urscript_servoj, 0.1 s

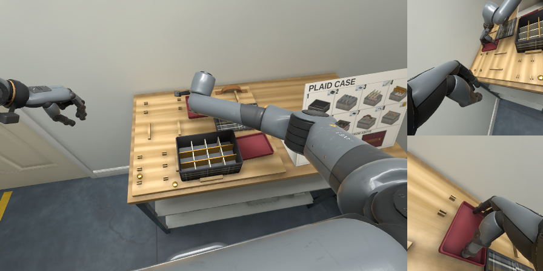R joints 50 29 -64 66 24 -57 70, 714 -126 38, 0 -1 -100, 98 -17 1, 63, tips 15 -11 122, 28 94 127, 6 44 75, -13 40 67. L joints 66 92 -75 115 104 -37 -16, 563 273 214, 2 -1 -100, -68 74 -2, 12, tips 17 -32 124, 25 -61 125, 6 -61 125, -13 -40 67. Torso joints 707. Base. Head -13 55. Camera 121 -16 651, 56 -13 -82, -22 -98 0
servoj([0.8750, 0.5067, -1.1183, 1.1593, 0.4242, -0.9960, 1.2210]) # right
rq_move(88) # right
set_thumb([0.015, -0.011, 0.122]) # right
set_index([0.028, 0.094, 0.127]) # right
set_middle([0.006, 0.044, 0.075]) # right
set_ring([-0.013, 0.040, 0.067]) # right
servoj([1.1490, 1.6007, -1.3130, 2.0037, 1.8178, -0.6429, -0.2788]) # left
rq_move(222) # left
set_thumb([0.017, -0.032, 0.124]) # left
set_index([0.025, -0.061, 0.125]) # left
set_middle([0.006, -0.061, 0.125]) # left
set_ring([-0.013, -0.040, 0.067]) # left
set_torso([0.707])
set_base([0.000, 0.000, 0.0000])
set_head([-0.2222, 0.9602])

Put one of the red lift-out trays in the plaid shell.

servoj([0.8770, 0.5127, -1.1133, 1.1718, 0.4287, -1.0064, 1.2172]) # right
rq_move(26) # right
set_thumb([0.014, -0.027, 0.115]) # right
set_index([0.030, 0.110, 0.122]) # right
set_index([0.024, -0.061, 0.124]) # left
set_ring([-0.013, -0.040, 0.066]) # left
set_base([0.000, 0.000, -0.0003])
set_head([-0.2208, 0.9601])
